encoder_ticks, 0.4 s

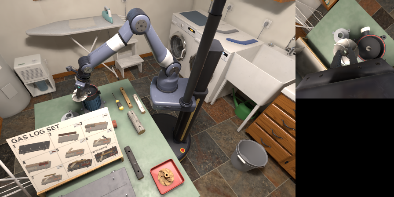R joints -22 41 78 -12 38 -152, 613 194 1029, 42 3 -91, 5 -100 -1, 24. Torso joints 572. Base. Camera 197 848 1724, 0 -68 -74, -100 -4 5
1797,2515,2936,1909,2479,313,24,572,0,0,2048

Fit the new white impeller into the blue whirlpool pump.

1888,2473,3024,1900,2433,320,2,572,0,0,2048
